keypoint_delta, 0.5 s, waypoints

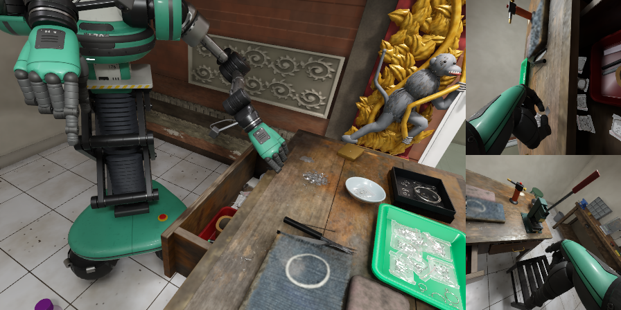R -232 195 379, 0 100 0, 29 0 -96, 72, tips 15 -12 123, 15 105 124, 6 44 75, -10 40 68, -21 39 64. L 162 423 615, 52 83 20, -37 1 93, 1, tips 18 -34 106, 18 -57 108, 6 -44 67, -10 -42 60, -21 -40 55. Camera 461, 5 53 84, 100 -8 0

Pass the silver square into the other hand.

R544510536524505451522490508t500516502i500478502m500500500r500500499l501500496 L507452493481516478473517485t500497499i501503499m500500500r500500500l500500499
